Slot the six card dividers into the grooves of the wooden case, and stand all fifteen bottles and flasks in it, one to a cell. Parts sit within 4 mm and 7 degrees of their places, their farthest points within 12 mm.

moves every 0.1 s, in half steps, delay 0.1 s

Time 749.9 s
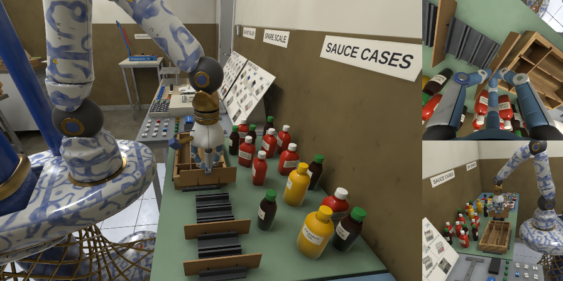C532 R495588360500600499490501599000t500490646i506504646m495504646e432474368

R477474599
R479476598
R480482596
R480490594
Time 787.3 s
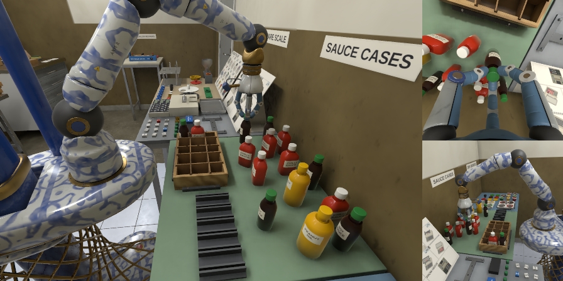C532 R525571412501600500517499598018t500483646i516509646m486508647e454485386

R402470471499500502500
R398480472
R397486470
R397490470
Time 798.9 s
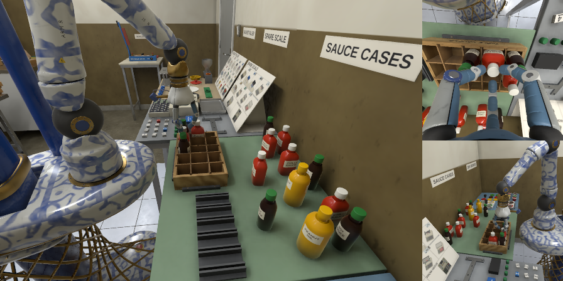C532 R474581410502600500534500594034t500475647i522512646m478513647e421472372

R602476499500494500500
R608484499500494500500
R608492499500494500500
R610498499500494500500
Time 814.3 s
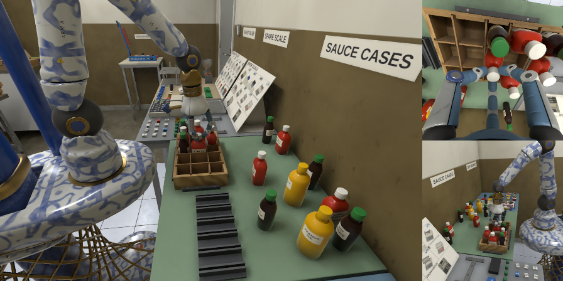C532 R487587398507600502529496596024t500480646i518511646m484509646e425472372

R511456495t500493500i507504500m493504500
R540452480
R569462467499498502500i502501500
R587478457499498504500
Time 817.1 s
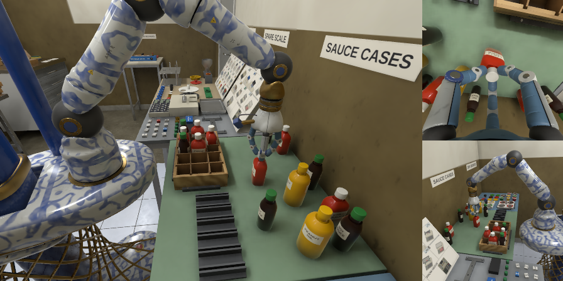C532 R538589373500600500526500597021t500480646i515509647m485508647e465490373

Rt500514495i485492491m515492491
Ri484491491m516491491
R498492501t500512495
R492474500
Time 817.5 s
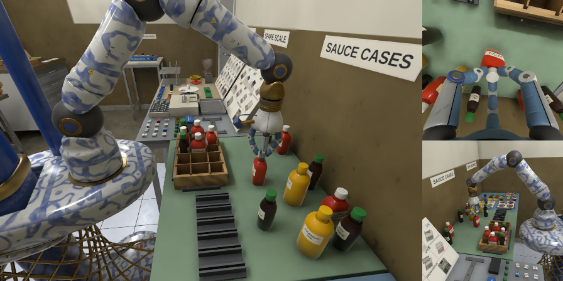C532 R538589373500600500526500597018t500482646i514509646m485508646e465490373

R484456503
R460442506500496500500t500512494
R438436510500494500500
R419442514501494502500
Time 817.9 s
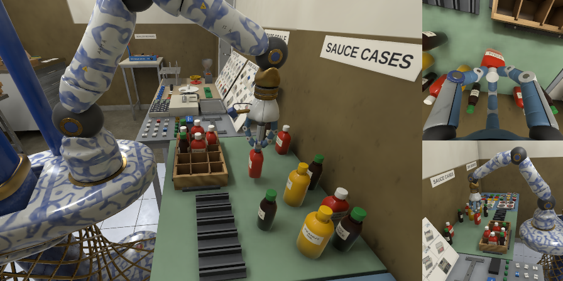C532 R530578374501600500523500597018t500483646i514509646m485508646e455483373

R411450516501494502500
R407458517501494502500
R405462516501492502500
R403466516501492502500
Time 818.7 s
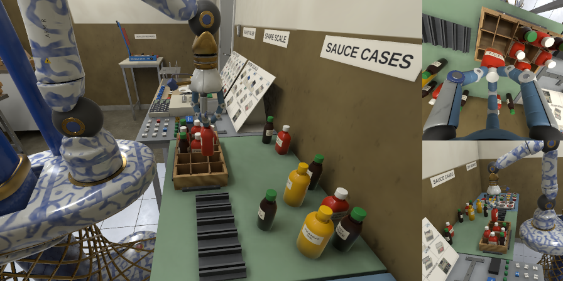C532 R490562381500600501514499599018t500483646i514509646m485508646e415471365

R413488515499494502500
R433500512499494502500
R456510507501496502500
R482510503
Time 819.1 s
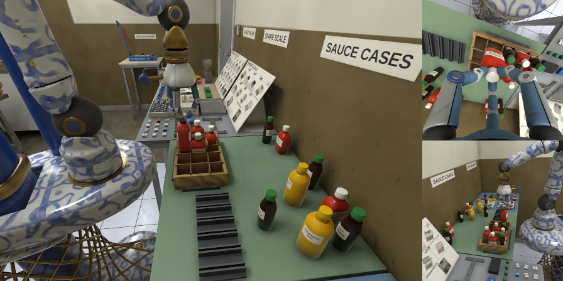C532 R475562383500600500510500599018t500483646i514509646m485508646e402472361

hold
hold
Ri485492491m516492491
R500502500
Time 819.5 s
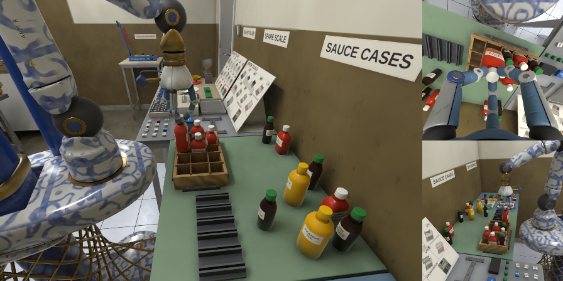C532 R475563384499600501510499600018t500483646i514509646m486509646e402472361

R501516502498498501500
R501532502498496501500
R501540502
R498542501
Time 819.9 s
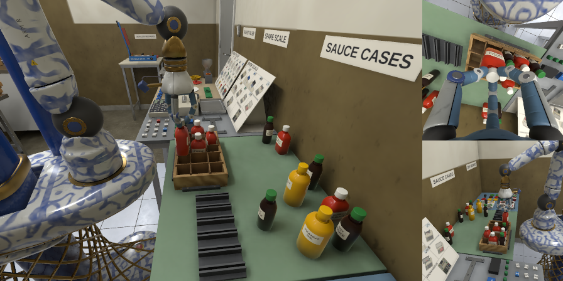C532 R475569384499600500508500600018t500483646i514509646m486509646e405472362

R498534501
R500530500
R500534500
R500542500
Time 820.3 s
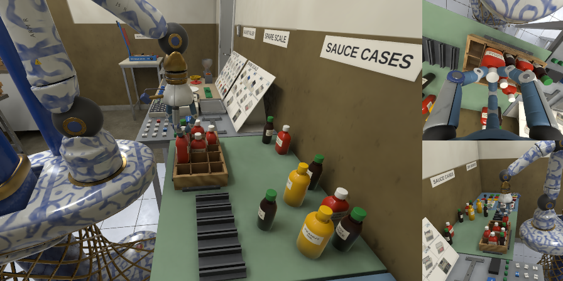C532 R475577384499600500508500600018t500483646i514509646m486509646e409471364

R500548500499500498500
R500548500
R500534500
R500520500
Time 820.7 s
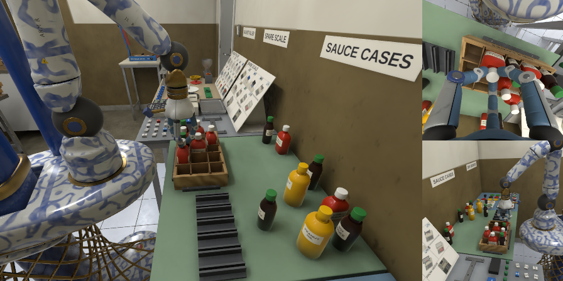C532 R475587384500600499508501600018t500483646i514509646m486509646e415471366

hold
hold
hold
hold
R500502500t500509495i488494494m512494494
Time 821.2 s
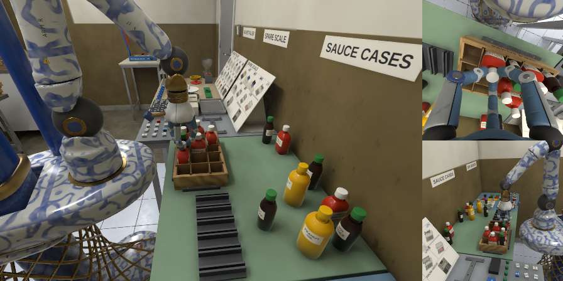C532 R475587384500600500508500600018t500483646i514509646m486509646e416471366

Rt500503498i496498498m504498498
Rt500499500i501500500m499500500
Rt500499500i501500500m499500500
Rt500498500i501501500m499501500
R502498499t500498500i502501500m498501500
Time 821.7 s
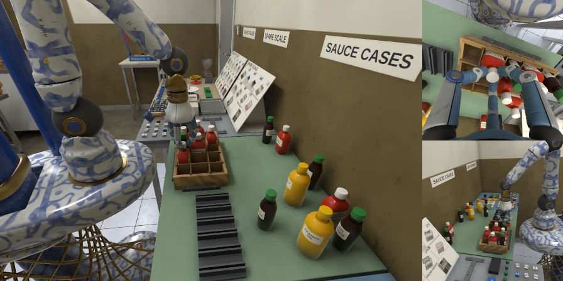C532 R475588384500600500508500600022t500481646i516510646m484510646e416471366

R503478497t500494500i505503500m494503500
R510456491t500493501i507503500m493503500
R531450470
R556456450500502500500i503501500
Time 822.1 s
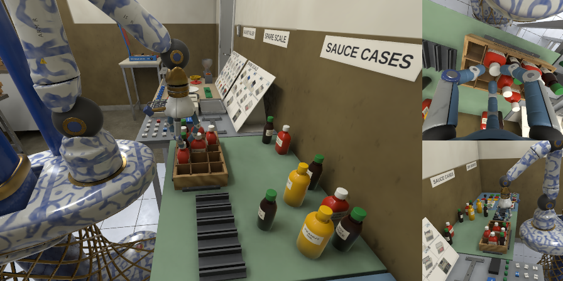C532 R478580381500600500508500600035t500474647i522513646m478513646e413471365

R571470437498504501500
R574482432498504501500
R577490429500504500500
R579496429499504498500
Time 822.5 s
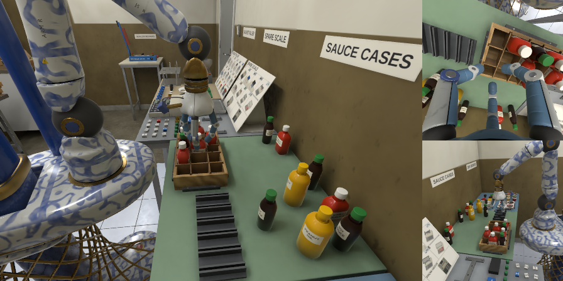C532 R493575368499600500511500599037t500473647i523513646m477513646e423472366

R579500429499504498500
R579502429499504498500
R579504429499504498500
R579506429498504499500
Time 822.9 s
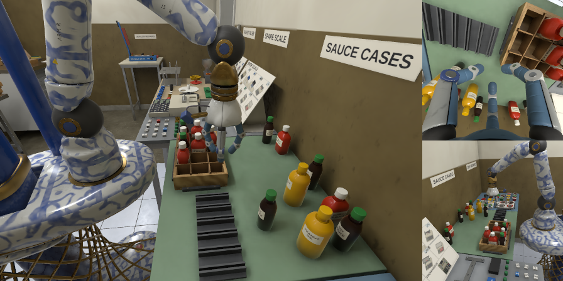C532 R510576352499600501513500599037t500473647i523513646m477513646e439475366

R580508431498504499500
R578510431499504498500
R574514434499504498500
R568518440499504498500
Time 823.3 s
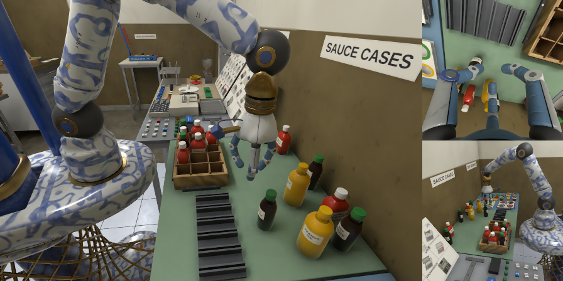C532 R526578338499600500516500599037t500473647i523513646m477513646e456483362

R550522456e552536487
R532522474
R516514489
hold
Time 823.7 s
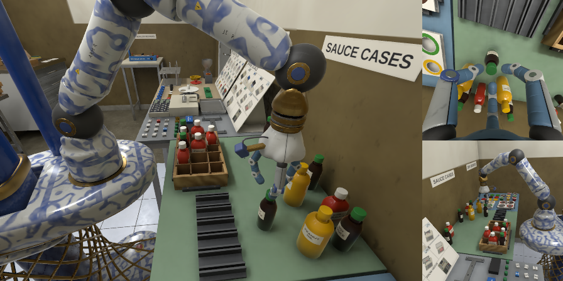C532 R534582331499600500517500599037t500473647i523513646m477513646e464489360

hold
hold
hold
R501514502t500503500i498499500m502499500
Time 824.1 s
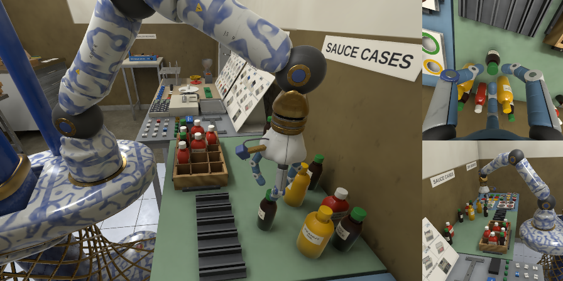C532 R534582331500600500517500599037t500473647i523513646m477513646e464489360

R502528501t500505500i496498500m504498500
R502528501t500505500
R500522500t500505500i496498500m504498500
R498514501t500505500i496498500m504498500
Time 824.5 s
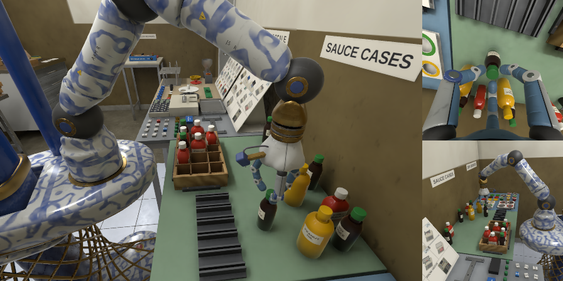C532 R534587331500600500517500598027t500479647i519511646m481511647e466490360

R500508500t500505500i496497500m504498500
R500502500t500505500i496497500m504498500
Ri496497500m504498500
Rt500503499i497498499m503498499
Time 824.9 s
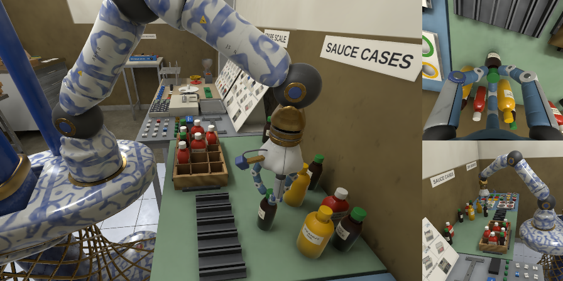C532 R534588331500600500517500598021t500483648i516509647m484510647e466491360

Rt500507496i491495495m509495495
Rt500512493i485492491m514492491
Rt500514493i484490490m516491490
R500496500t500513494m515491491
R498492501t500510496i487492493m513493494
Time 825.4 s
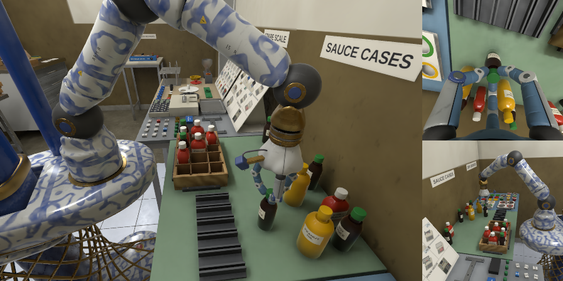C532 R534588331500600500517500598018t500484646i515509646m485509646e466491360

R488480508t500509496i489494494m510494495
R474466518
R451458533
R432456545i489493494m511494494
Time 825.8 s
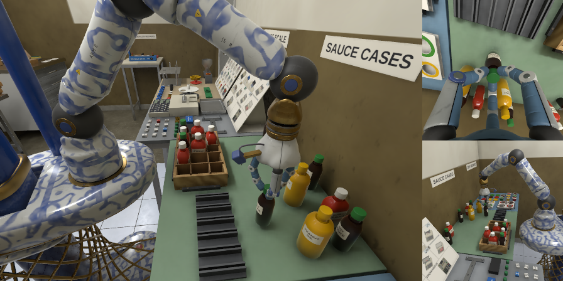C532 R530583334500600500517500598019t500484646i515509646m484509646e459485362

R422458552t500511495i487492493m513493493
R418462555t500512494i485491492m515492492
R419464557t500513494i485491491m515491492
R417466558
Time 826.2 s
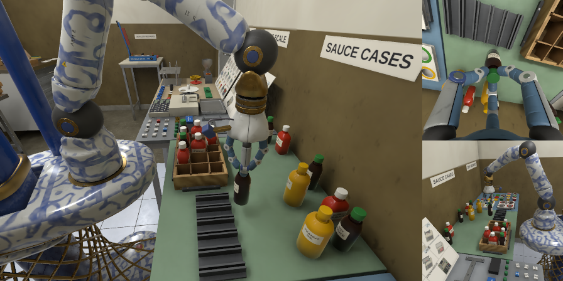C532 R514575345501600500517500598018t500484646i515509646m485509646e440476365

R416468556
R416468556
R415468559
R415468559
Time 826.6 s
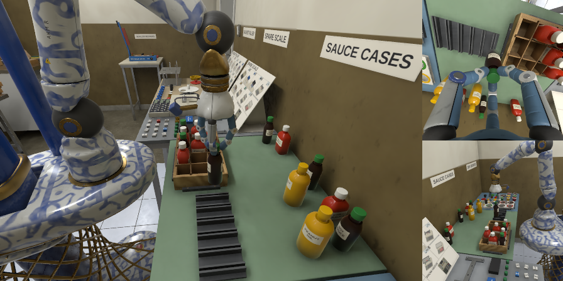C532 R494567358501600499517500599018t500484646i515509646m485509646e420471364

R418472555
R426476551
R441486540
R460496528
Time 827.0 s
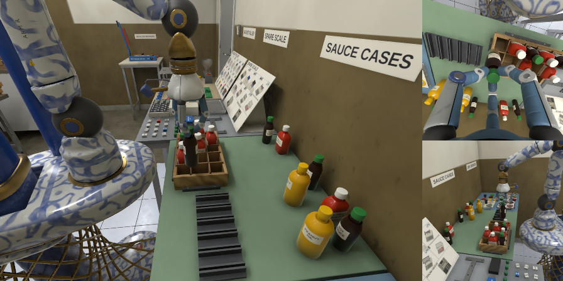C532 R480563368501600499517501599018t500484646i515509646m485509646e402472361

R481500514
hold
R498498501
R500498500501500502500
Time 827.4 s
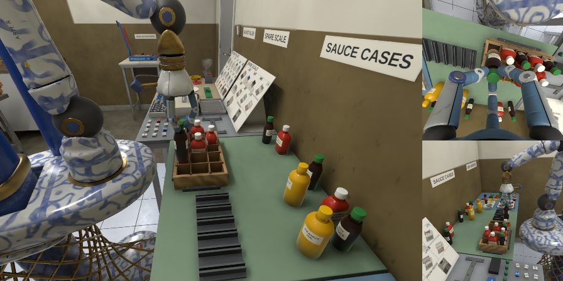C532 R476563370500600499517501599018t500484646i515509646m485509646e400472361

hold
hold
R500514500
R499530498
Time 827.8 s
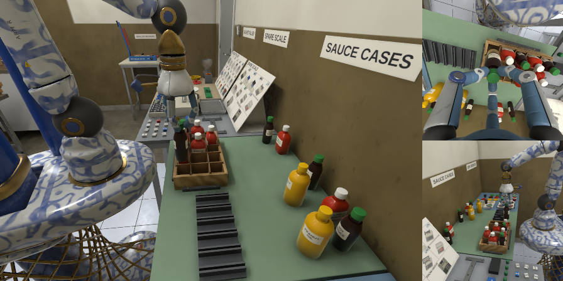C532 R476563371499600500517500599018t500484646i515509646m485509646e401472361

R499538498
R500536500
R500532500
R500528500
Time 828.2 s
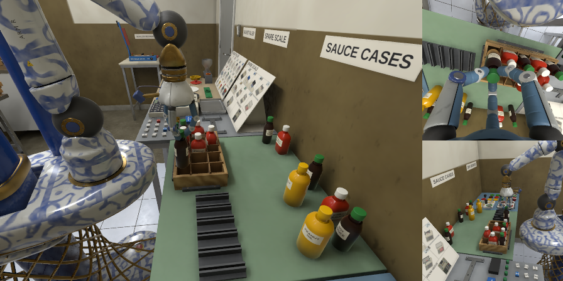C532 R476572370499600500517500599018t500484646i515509646m485509646e405472362

R500536500
R500542500
R500548500
R500546500
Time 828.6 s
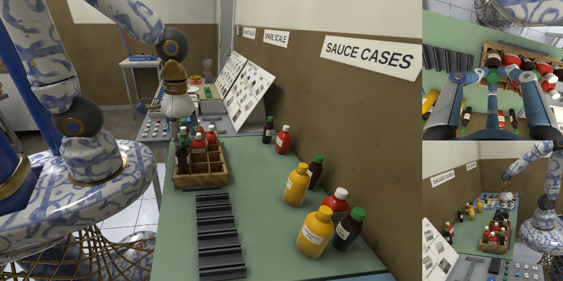C532 R476579370499600500517501598018t500484646i515509646m485509646e410471363

R500534500
R500520500
R500510500
hold
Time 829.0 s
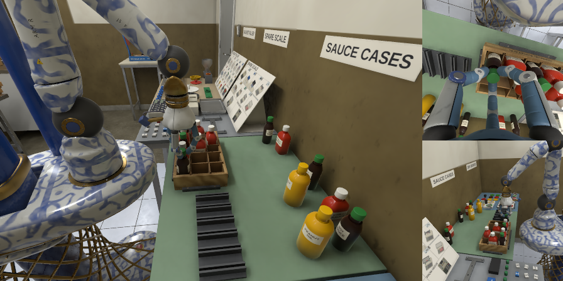C532 R476586370499600500517501599018t500484646i515509646m485509646e415471364

R500498500
hold
hold
hold
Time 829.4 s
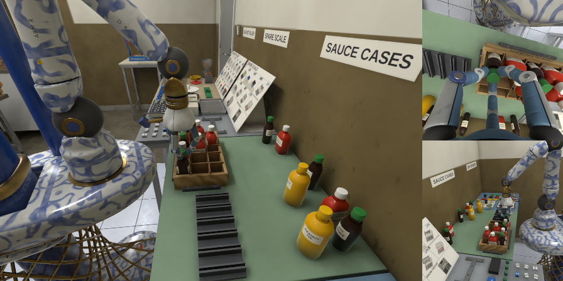C532 R476586370499600500517500598018t500484646i515509646m485509646e414471364

R500502500t500506497i492495496m508496496
Rt500499500i499500500m501500500
Ri501500500m499500500
Rt500499500i501501500m499501500
Rt500498500i501501500m498501500
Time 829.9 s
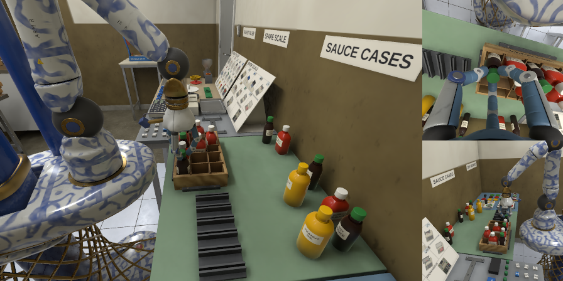C532 R476586370499600500517500598022t500482647i517510647m483510646e415471364

R502496499t500498500i502501500m498501500
R506474498t500491500i507504500m493504500
R515452495t500492500m495503500
R545446489
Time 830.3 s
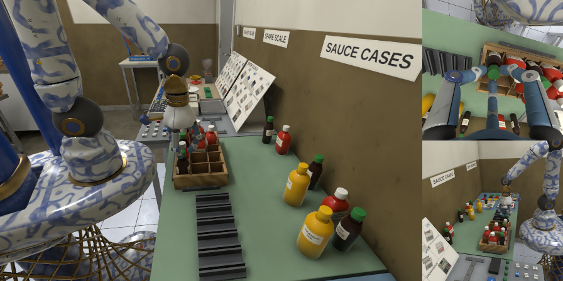C532 R477581370499600500517500599034t500475647i522513646m478512646e412471364

R580454482i502501500
R604468478500500500500
R607480475
R607486474
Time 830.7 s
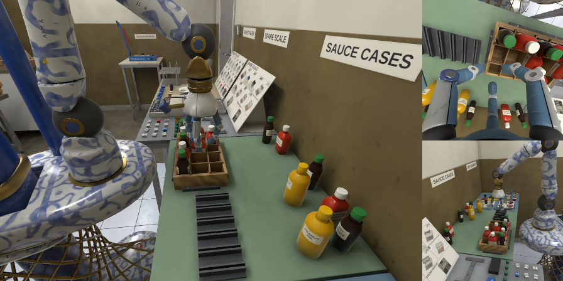C532 R497574366499600500517500598038t500473647i524514647m477513646e426472367

R612490475
R612496475
R612498475
R610500476
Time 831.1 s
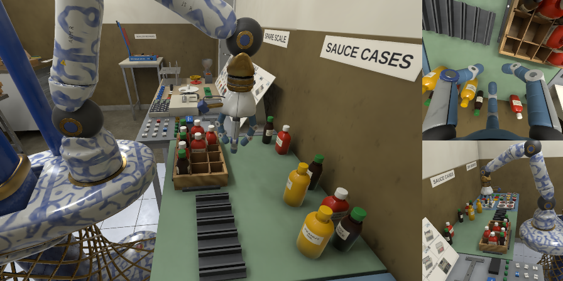C532 R520572361498600500517500599038t500473647i524514647m477513646e446478369

R611500473
R611504473
R610506476
R608512476
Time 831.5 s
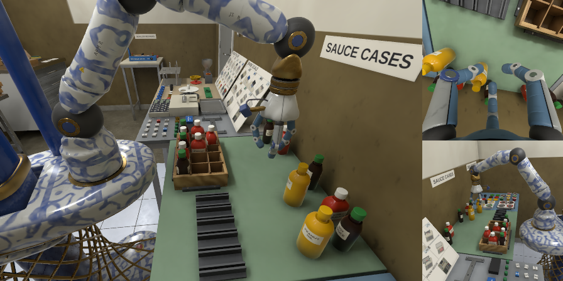C532 R544573355498600500517500598038t500473647i524514647m477513646e466491368

R598520479
R573526485
R543528491
R520516496
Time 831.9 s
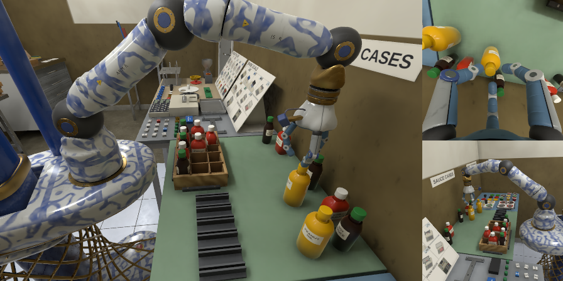C532 R559578352499600500517500599038t500473647i524514647m477513646e480505365

hold
hold
hold
R498514501499500498500t500505500i496497500m504498500
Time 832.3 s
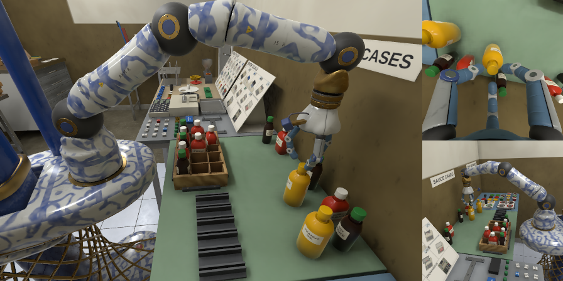C532 R560578352500600500517500599038t500473647i524514647m477513646e481506364

R498526501
R500526500t500505500i496497500m504498500
R500520500t500505500i496498500m504498500
R500512500t500505500i496498500m504498500
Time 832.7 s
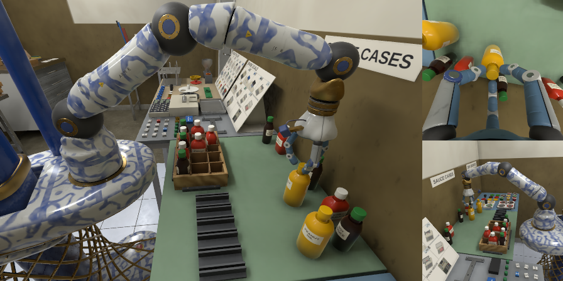C532 R560583352500600500517500599027t500479647i519511647m481511646e481506365

R500506500t500505500i496498500m504498500
Ri496498500m504497500
Rt500499500i496498500m500499500
Rt500504498i496498498m504497498
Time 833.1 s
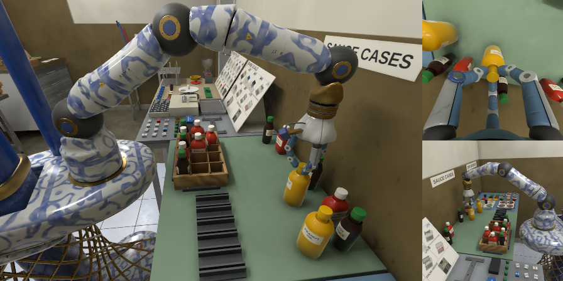C532 R560584352500600500517500599021t500481647i516509647m484509647e481506365

Rt500512494i488493493m512493493
Rt500517492i482490489m519490489
Rt500513494i486492492m515492492
R500498500
R498492501i487491492
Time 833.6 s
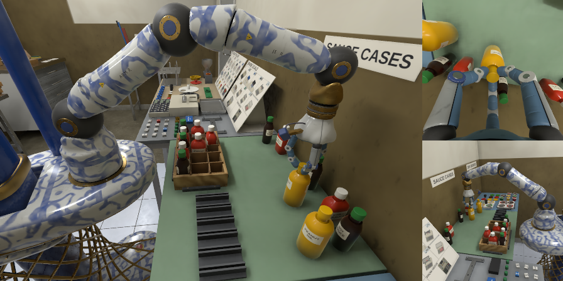C532 R560584352500600500517500599018t500483646i515509646m485509646e481506365

R492474507
R481454514t500513494i486490491m516491491
R459442531
R441440549t500515493i484489490m517489490
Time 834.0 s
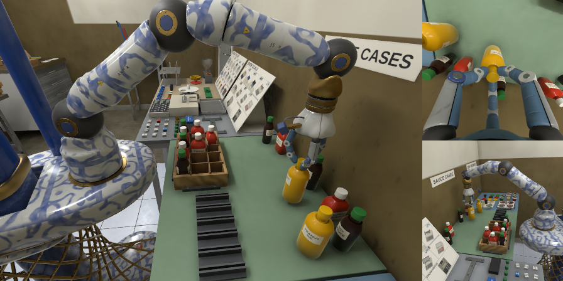C532 R557578354500600500517500598018t500483646i515509646m485509646e476500366

R428442559t500516492i481488488m519488488
R425446562t500517491m520487487
R423452563
R421456563
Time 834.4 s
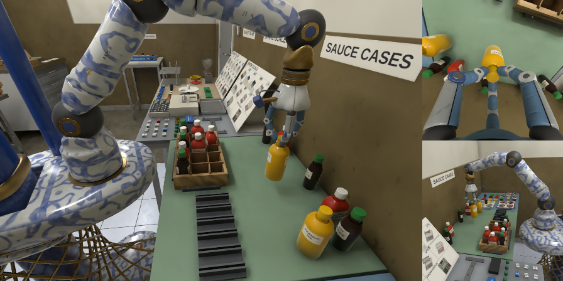C532 R543566366501600500517500599018t500484646i515509646m485509646e460486372

R419458566
R419460566
R421462565
R419464566
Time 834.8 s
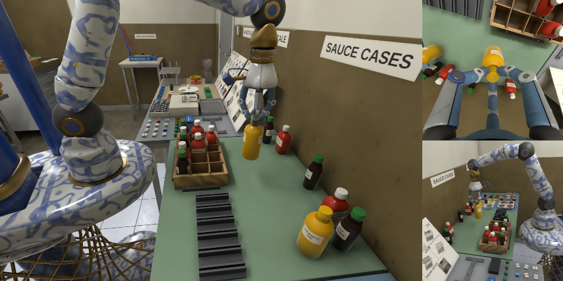C532 R523557381501600500517500599018t500484646i515509646m485509646e443477373

R419464566
R418462568501500504500
R420464568
R420466568
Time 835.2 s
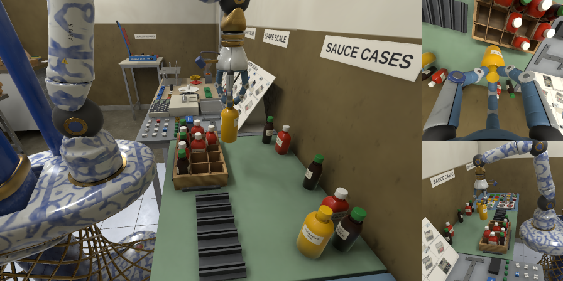C532 R508551394500600500517500599018t500484646i515509646m485509646e429473372

R418476568
R418492568
R430524558
R447552545
